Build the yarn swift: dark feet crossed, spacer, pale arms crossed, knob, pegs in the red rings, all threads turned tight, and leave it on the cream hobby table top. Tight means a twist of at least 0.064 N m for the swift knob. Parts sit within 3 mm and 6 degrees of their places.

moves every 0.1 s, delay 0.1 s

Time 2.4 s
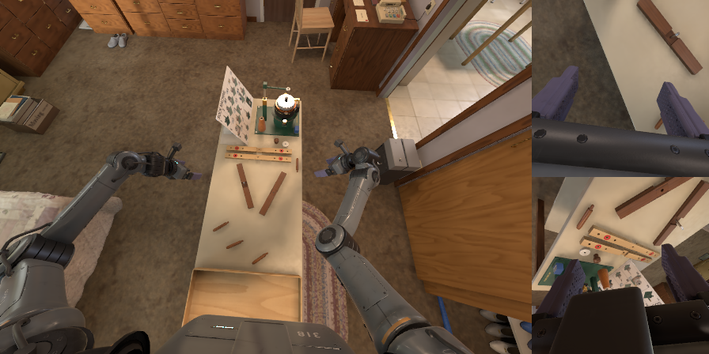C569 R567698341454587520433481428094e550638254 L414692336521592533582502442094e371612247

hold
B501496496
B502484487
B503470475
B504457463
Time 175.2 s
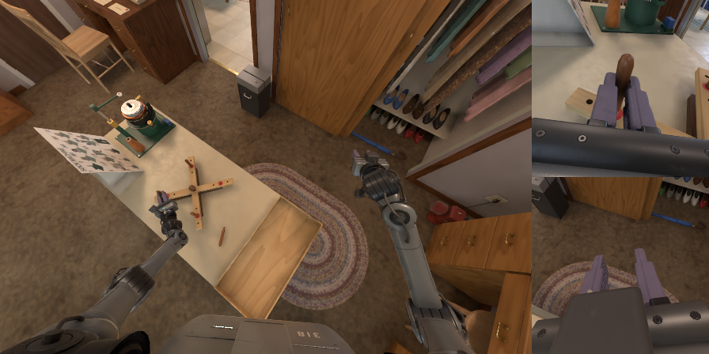C569 R589647330520560578598485486034e607638205 L364727313446525580583500556014e407644221

L500501500500500500509
L500503500
L500504501500500500509
L500505501
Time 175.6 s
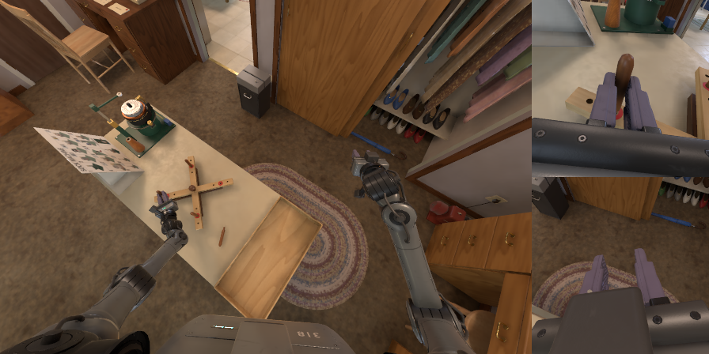C569 R589647330520560578598485486034e607638205 L364727313446525581583500555015e408645221

L500505500
L500505499
L500504500
hold
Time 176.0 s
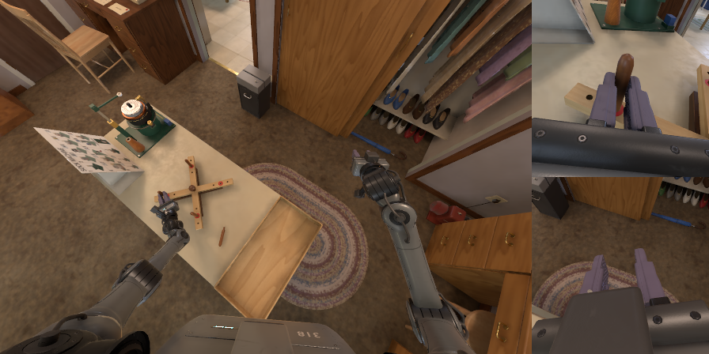C569 R589647330520560578598485486034e607638205 L364729313446525581583500555015e412646225

hold
hold
L500500500499500500519
L500500500
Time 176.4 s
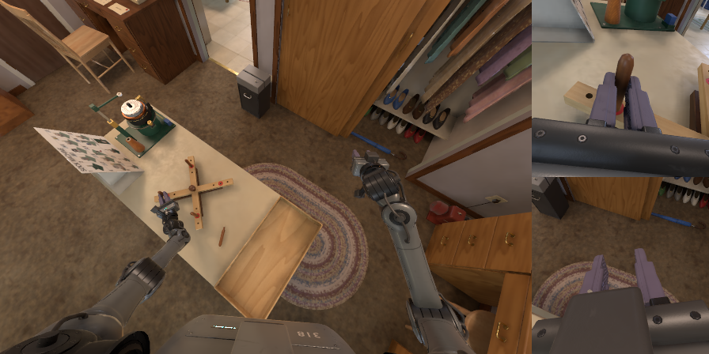C569 R589647330520560578598485486034e607638205 L364730313446525581583500556015e413646226

L500500499500500500500
L500500500
hold
L500500500
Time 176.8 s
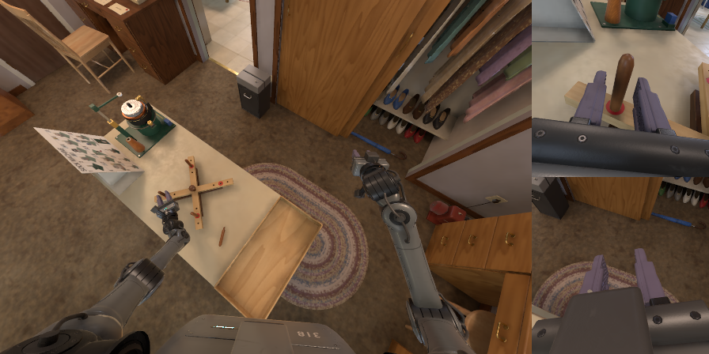C569 R589647330520560578598485486034e607638205 L364730313446526580583500555034e412646225

hold
hold
hold
L506493491
L512486482
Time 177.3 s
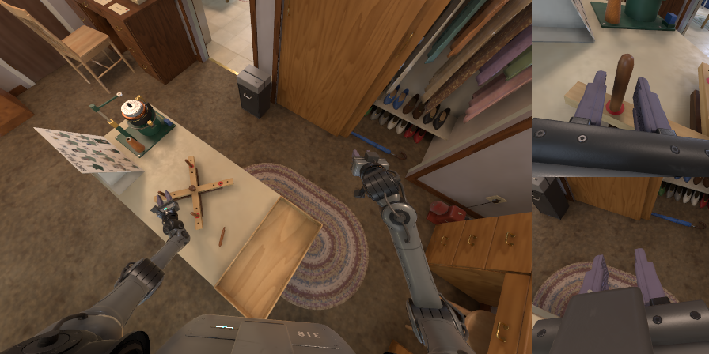C569 R589647330520560578598485486034e607638205 L364729313446525580583500556034e412646225

L515479475499502500500
L519473476499504499503e458480462
L525470476497505498500
L531471475496507497500
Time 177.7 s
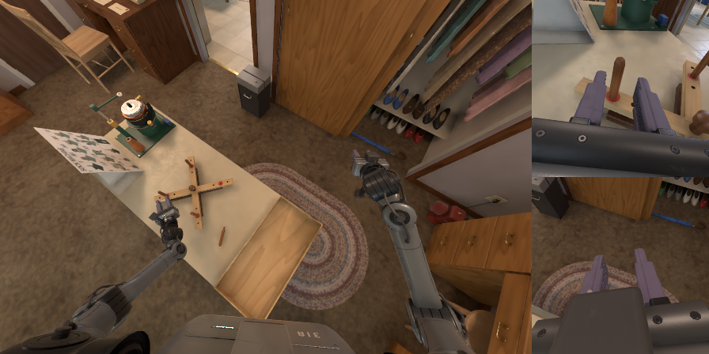C569 R589647330520560578598485486034e607638205 L372720302449528581585500553034e396640208

L538474475495509497500
L542478474494511497500
L546484474492512496500
L547489474491513496500
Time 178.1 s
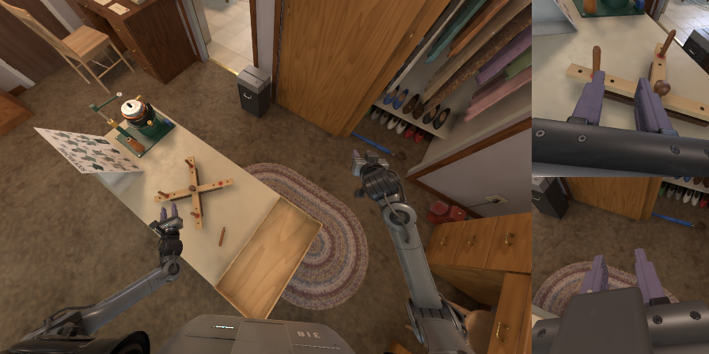C569 R589647330520560578598485486034e607638205 L389709290462538584591501540037e382629197

L548494474491514497500
L549498474490515497500
L550502473489515497500
L550506473489515498500
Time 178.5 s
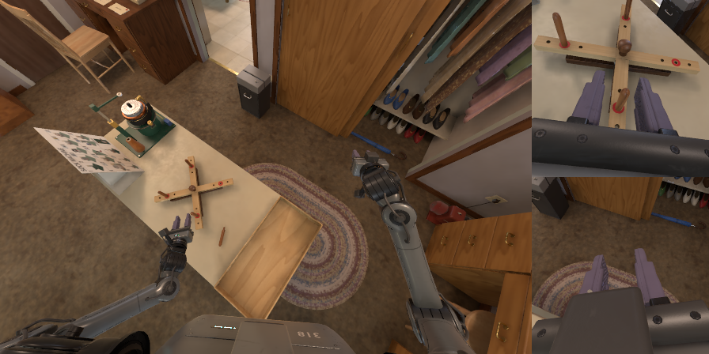C569 R589647330520560578598485486034e607638205 L410707279482553583598500520037e375621193

L549512473489515499500
L547517474489515499500
L544524476490513499500
L539532478491512500500
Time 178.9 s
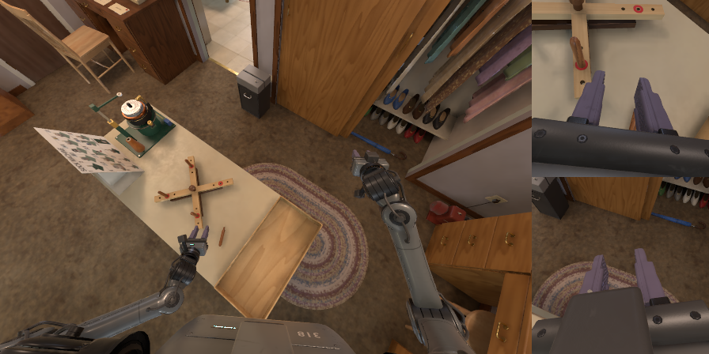C569 R589647330520560578598485486034e607638205 L429712268499565576600501501037e375621192

L530538483493510500500
L519541490494507500500
L509537494496505500500
L504527498
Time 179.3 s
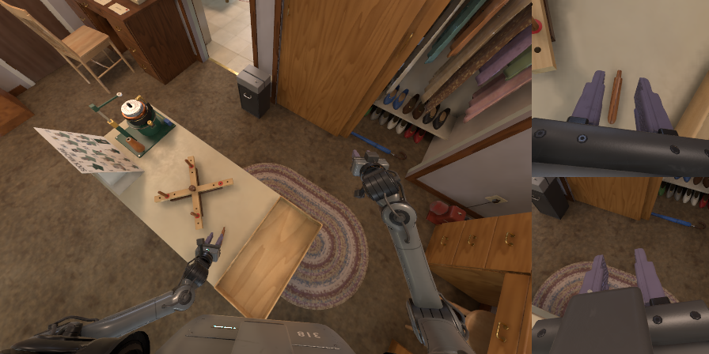C569 R589647330520560578598485486034e607638205 L443730261510574567599500485037e382628192

L500515499
L500505500499500500500
L499501500
hold
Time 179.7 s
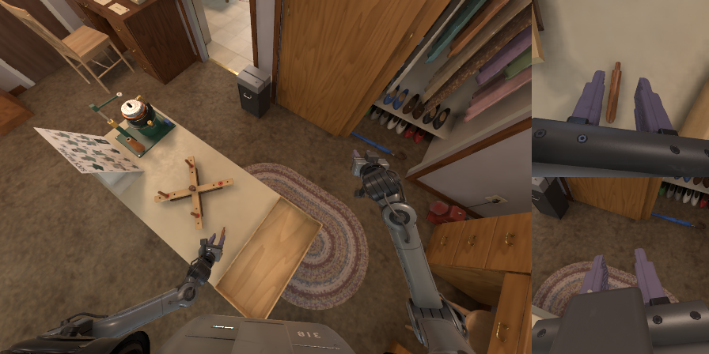C569 R589647330520560578598485486034e607638205 L443735260511574566599500484037e386631193

hold
L499505500
L499513500
L500522499
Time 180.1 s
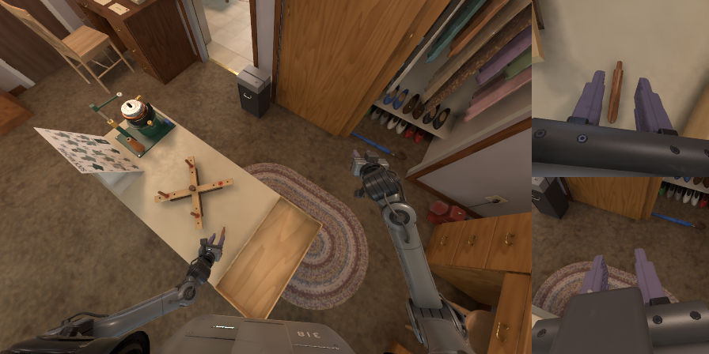C569 R589647330520560578598485486034e607638205 L443737260511574566599500484037e386631193

L500528499
L500526499
L499520499
L499512500
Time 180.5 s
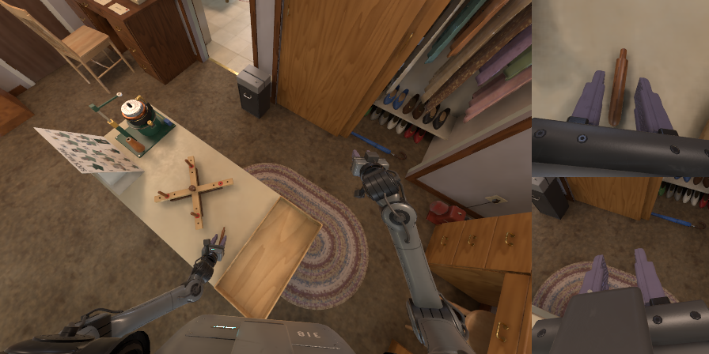C569 R589647330520560578598485486034e607638205 L443748260511574566599500484037e393636194

L500505500
hold
L500500499500500500463
L500500500
hold
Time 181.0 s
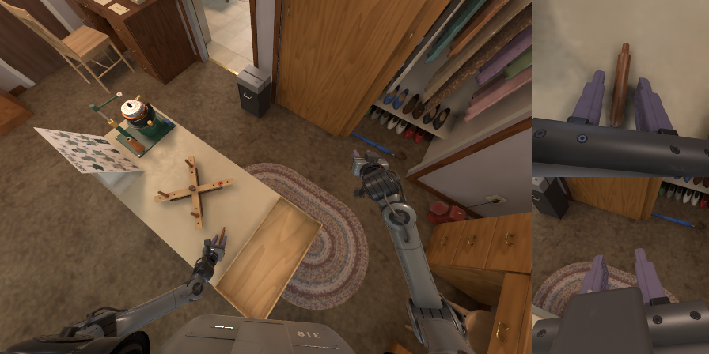C569 R589647330520560578598485486034e607638205 L443750260511574566599500484037e395638195

hold
hold
hold
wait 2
L500487500
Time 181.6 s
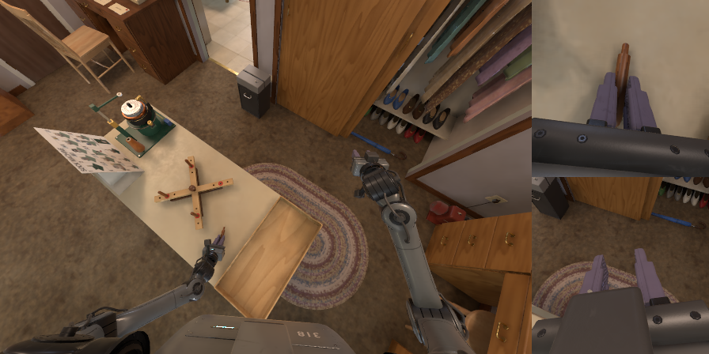C569 R589647330520560578598485486034e607638205 L443750260511574566599500484014e395638195

L500473501500498499500
L498466506499490492500
L499466513498482484500
L499470522498477479500
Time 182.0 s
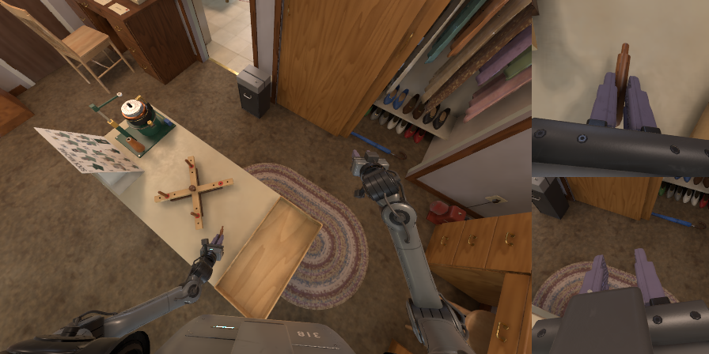C569 R589647330520560578598485486034e607638205 L443743260510574566599497487014e389634193

L498475528498475477500
L497480531498474477500
L498483531498474476500
L498486530497474476500
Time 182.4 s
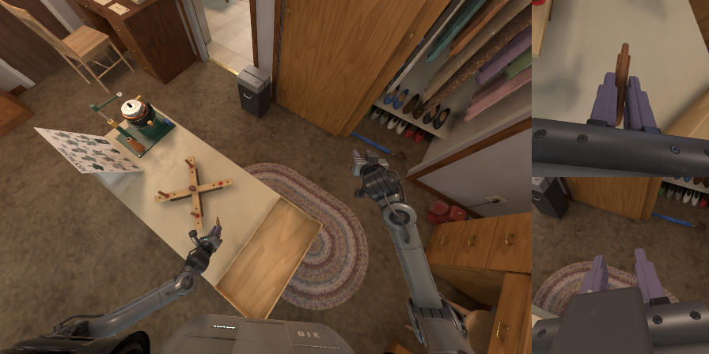C569 R589647330520560578598485486034e607638205 L441729272510573568589463527014e385631192

L498487529497474476500
L498488529498474476500
L498489528498475476500
L498490528498475475500
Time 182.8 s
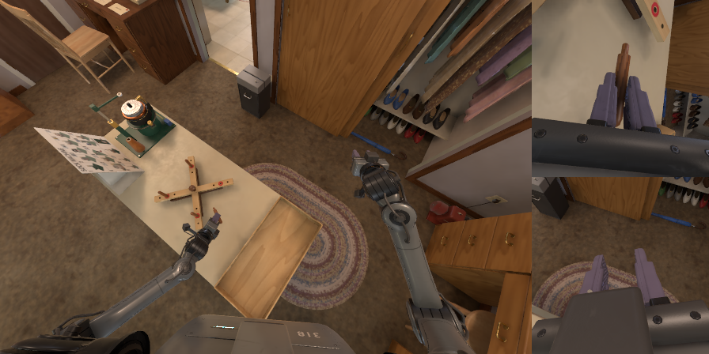C569 R589647330520560578598485486034e607638205 L441724284510572569558440555014e388633192

L497491528498475475500
L497492527497475475500
L498492527497475475500
L498493527498475475500
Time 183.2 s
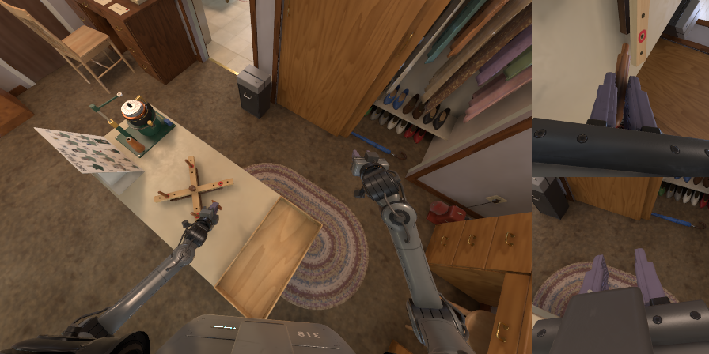C569 R589647330520560578598485486034e607638205 L440720296510570570508429570014e393636192

L498494528498475475500
L497495528498475475500
L497495529498475475500
L498496529497476475500
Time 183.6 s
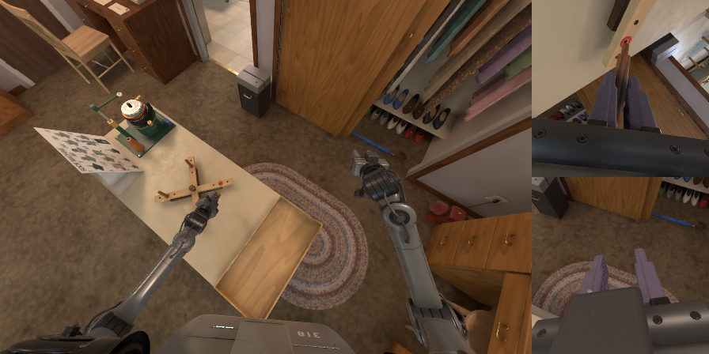C569 R589647330520560578598485486034e607638205 L438717310509569572449441563014e403642193

L498497530497476475500
L497500531498476475500
L497505530498476475500
L498511524498477475500
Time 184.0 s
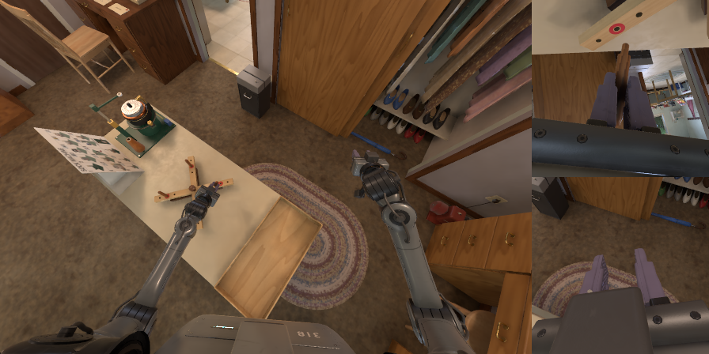C569 R589647330520560578598485486034e607638205 L437716323509568573412471538014e415648200

L499517517498480478500
L499521508499488487500
L499519503500495496500
L499511500
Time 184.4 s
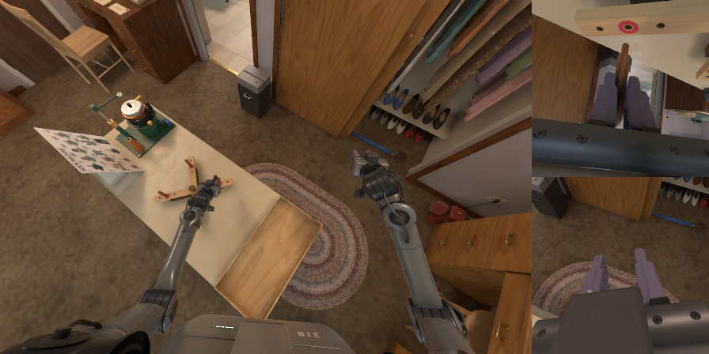C569 R589647330520560578598485486034e607638205 L437722331509567574401500513014e426650208

L500504499
hold
hold
L501502500
L501505499
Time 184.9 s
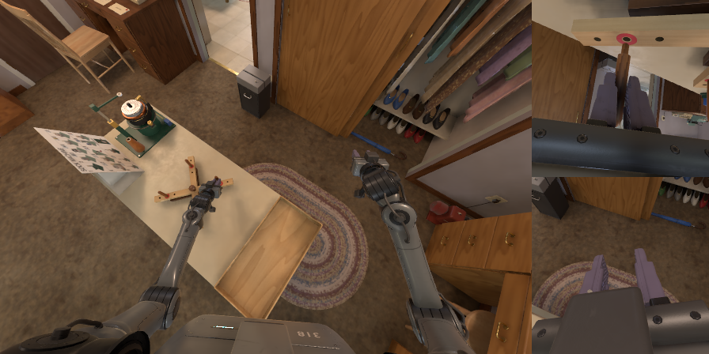C569 R589647330520560578598485486034e607638205 L437726331508567574401501510014e427651209

L501505499
L501504500
L499502500
hold
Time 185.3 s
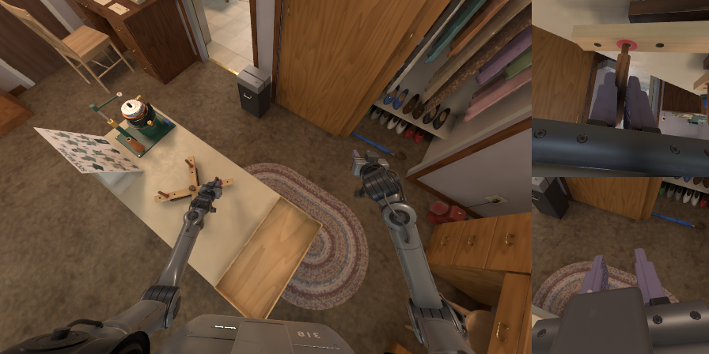C569 R589647330520560578598485486034e607638205 L437728331508567574401501511014e427651209

hold
L501500500
L500500500
L499500500
L499501500
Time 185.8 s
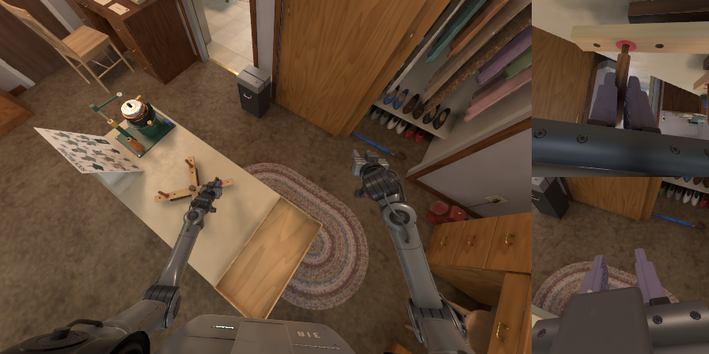C569 R589647330520560578598485486034e607638205 L437728331508567574401501511014e427651209

L501501500
hold
L500500500
hold
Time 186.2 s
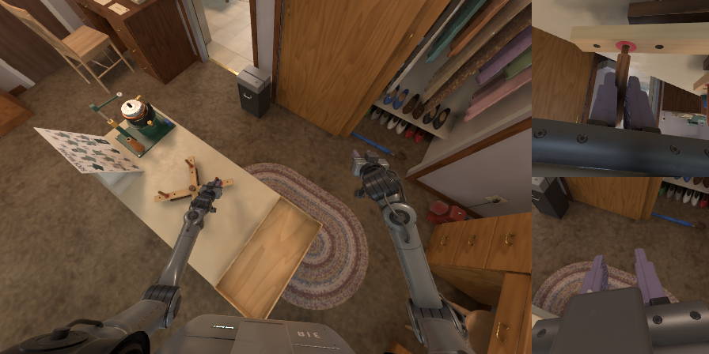C569 R589647330520560578598485486034e607638205 L437728331508567574401501511014e427651209

hold
L500501500
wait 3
L500500500500501500509
hold
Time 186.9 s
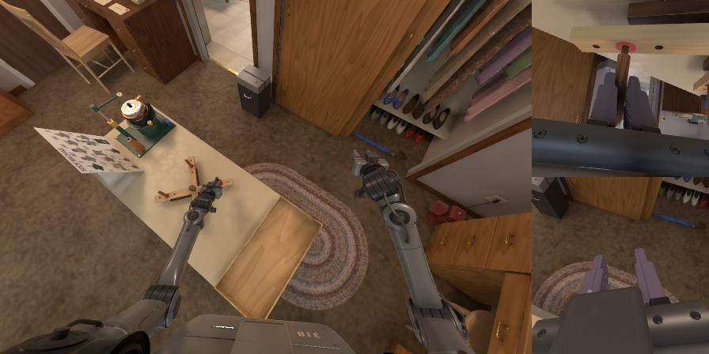C569 R589647330520560578598485486034e607638205 L437729331508567574401501511014e427651210

L500500500500500500500
L500501500
L500503500500500500509
L500504500
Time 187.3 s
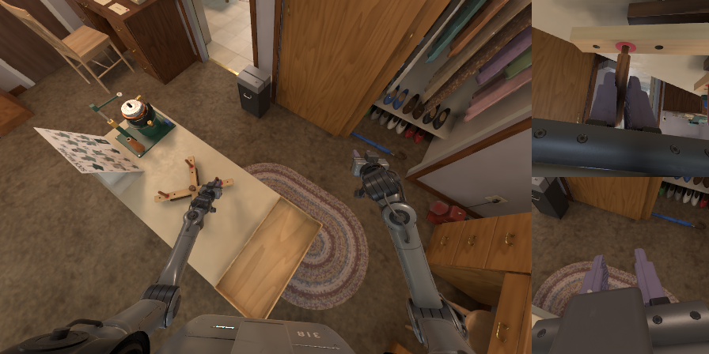C569 R589647330520560578598485486034e607638205 L437729331509567574401501511015e427651210

L500505500
L500505500500500500509
L500505500
L500503500
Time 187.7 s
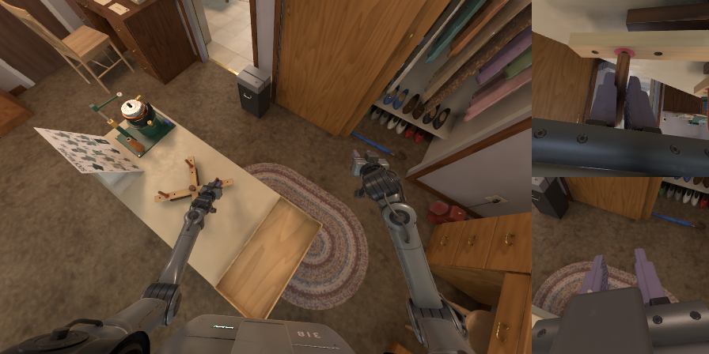C569 R589647330520560578598485486034e607638205 L437731331509567574401501511015e427651211

hold
hold
L500500500500500500519
hold
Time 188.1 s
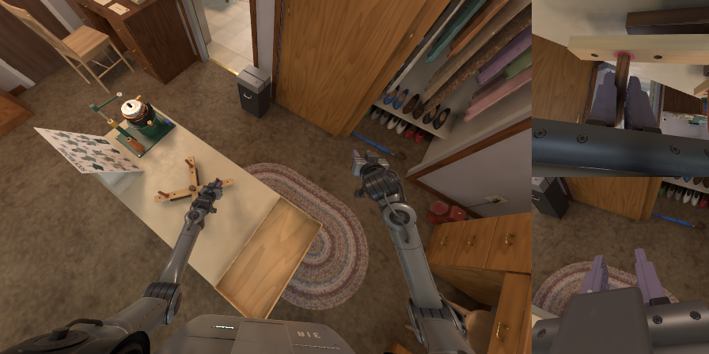C569 R589647330520560578598485486034e607638205 L437732331509567574401501511015e427651211

hold
hold
hold
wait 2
L499491493
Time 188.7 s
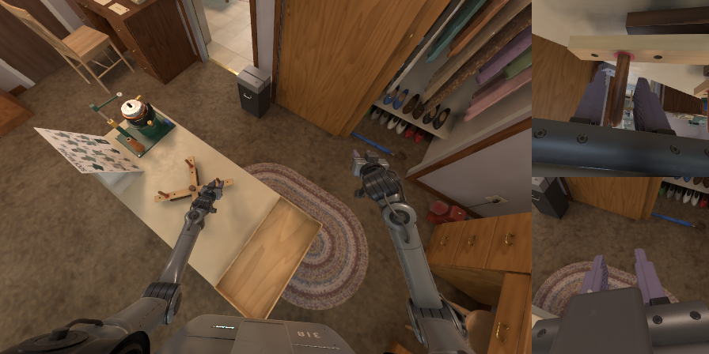C569 R589647330520560578598485486034e607638205 L437732331509567574401501511034e427651211

L498481485
L497473475
L498468469
L500471463
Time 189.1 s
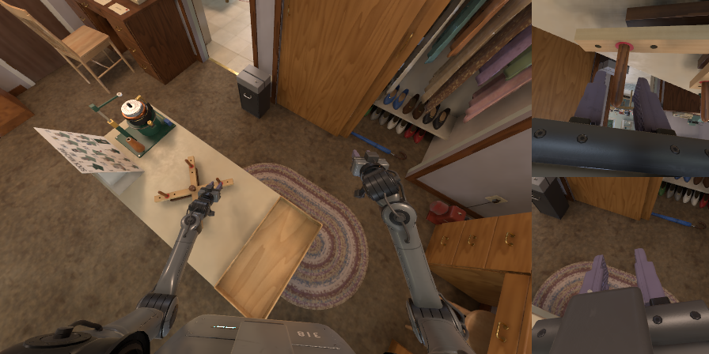C569 R589647330520560578598485486034e607638205 L436724324509567574401500511034e425650202

L501477461
L501483467
L501489477
L501494489
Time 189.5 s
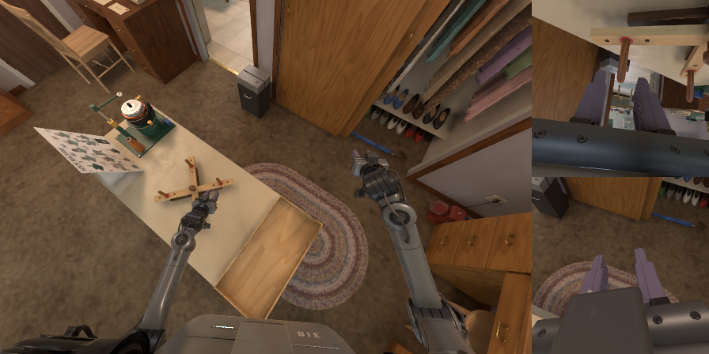C569 R589647330520560578598485486034e607638205 L436714310509567574401501511034e423646183

hold
hold
hold
hold
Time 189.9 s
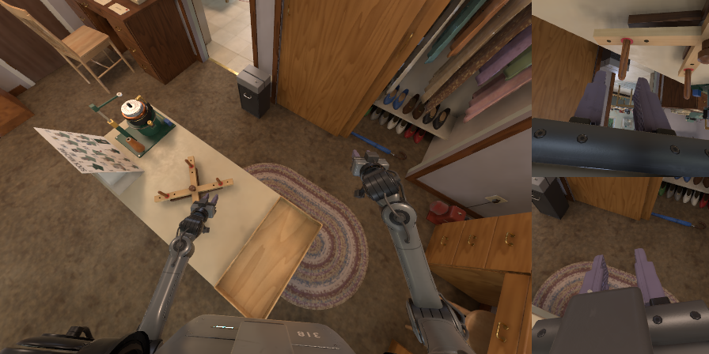C569 R589647330520560578598485486034e607638205 L436712306509567574401501511034e423645180

hold
hold
hold
hold
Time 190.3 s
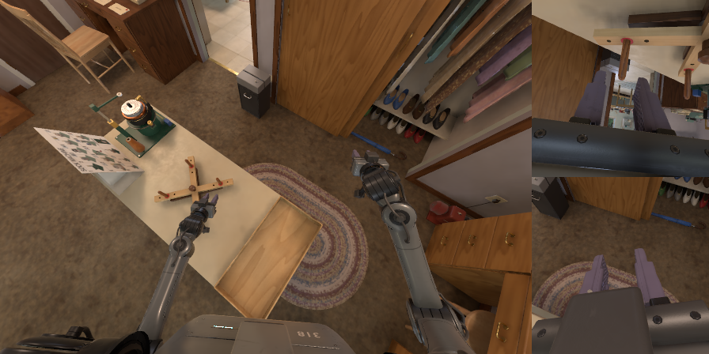C569 R589647330520560578598485486034e607638205 L436712306509567574401501511034e423645180

hold
hold
hold
hold
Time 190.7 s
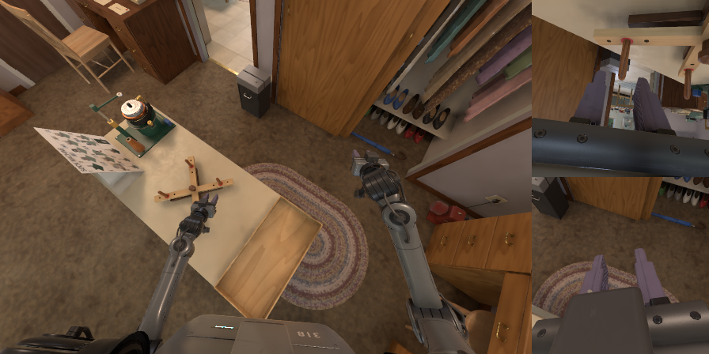C569 R589647330520560578598485486034e607638205 L436712306509567574401501511034e423645180

done
